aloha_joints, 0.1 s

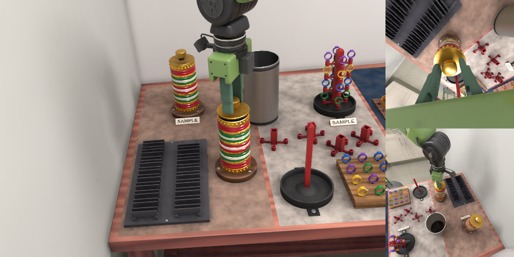R joints 3 39 88 0 52 167, 925 -43 1028, 0 0 -100, 18 -98 0, 40. Torso joints 630. Base. Camera 464 584 1515, 56 -60 -57, -77 -63 -10
[0.050, 0.687, 1.541, 0.001, 0.913, 2.912, 0.38, 0.630, 0.000, 0.000, 0.000]

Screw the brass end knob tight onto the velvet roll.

[0.050, 0.687, 1.541, 0.001, 0.913, 2.696, 0.38, 0.630, 0.000, 0.000, 0.000]
